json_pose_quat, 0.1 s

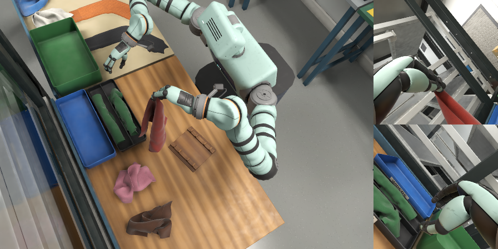R 589 -176 962, 33 7 -94, 92 21 34, 42, tips 13 12 105, 18 67 105, 4 66 106. L 571 159 1251, 44 -57 -69, -58 40 -71, 0, tips 11 -40 104, 18 -39 105, 3 -42 107. Base. Camera 741 506 1938, -27 -31 -91, -87 49 8
{"right": {"position": [0.589, -0.176, 0.962], "rotation": [0.108, 0.615, 0.770, 0.134], "gripper": 0.042, "thumb": [0.013, 0.012, 0.105], "index": [0.018, 0.067, 0.105], "middle": [0.004, 0.066, 0.106]}, "left": {"position": [0.571, 0.159, 1.251], "rotation": [0.085, -0.390, 0.833, -0.384], "gripper": 0.000, "thumb": [0.011, -0.040, 0.104], "index": [0.018, -0.039, 0.105], "middle": [0.003, -0.042, 0.107]}, "base": [0.000, 0.000, 0.000]}

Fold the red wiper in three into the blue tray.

{"right": {"gripper": 0.041, "thumb": [0.013, 0.013, 0.105], "index": [0.018, 0.066, 0.105], "middle": [0.004, 0.065, 0.106]}, "left": {"position": [0.573, 0.145, 1.252], "rotation": [0.085, -0.389, 0.831, -0.388], "thumb": [0.015, -0.062, 0.095], "index": [0.015, -0.025, 0.098], "middle": [0.004, -0.031, 0.101]}}
